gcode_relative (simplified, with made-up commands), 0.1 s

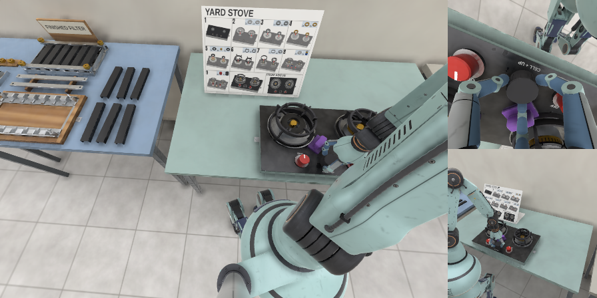R 118 -258 73, 0 0 -100, 48 88 0, 52, tips 0 -34 146, 29 17 146, -30 17 146. Base. Head -17 66. Camera 32 192 664, 39 -12 -91, -30 -96 0

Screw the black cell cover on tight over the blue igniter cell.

G91 G1 X0.0 Y0.0 Z0.0 A0.0 B0.0 C0.0 S50.1
M100 (thumb) 0.0 -3.7 0.2
M100 (middle) 0.3 -1.1 0.2
